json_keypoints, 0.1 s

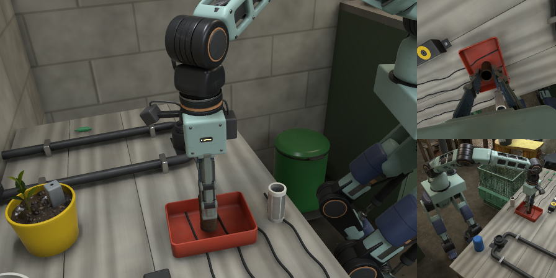R 542 380 69, 0 0 -100, 16 -99 0, 29. Base. Camera 500 890 497, 6 -86 -51, -100 -4 -5
{"arm": {"points": [541.9, 380.6, 189.2, 537.7, 404.6, 69.2, 545.5, 355.9, 69.3]}, "base": [0.0, 0.0, 0.000]}

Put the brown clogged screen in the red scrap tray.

{"arm": {"points": [542.2, 381.2, 184.3, 540.3, 390.7, 64.3, 543.5, 370.9, 64.3]}}
